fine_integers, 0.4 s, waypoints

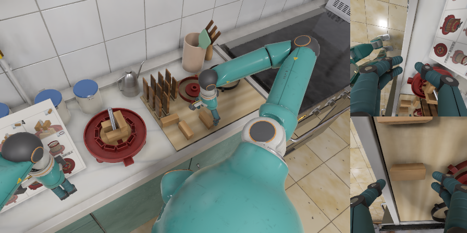R 283 -412 74, -5 -19 -98, 95 -31 1, 89, tips 0 -54 146, 12 53 147, -12 52 147. L 399 166 222, 2 -9 -100, 98 -19 4, 22, tips 0 20 145, 12 -19 147, -12 -19 146. Base. Camera 26 197 924, 33 -48 -81, -77 -64 6
28331,-41240,7444,24387,17584,-2327,8918,0,-5369,14618,1152,5270,14694,-1152,5249,14689,39931,16650,22179,23604,19483,-567,2209,0,2021,14529,1151,-1904,14652,-1151,-1891,14636,0,0,0

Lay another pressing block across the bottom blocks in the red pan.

28310,-41251,3835,24444,17484,-2481,8973,0,-5393,14615,1152,5307,14691,-1152,5286,14686,39947,16639,22168,23606,19484,-569,2238,0,2026,14536,1152,-1940,14662,-1151,-1927,14646,1,1,0
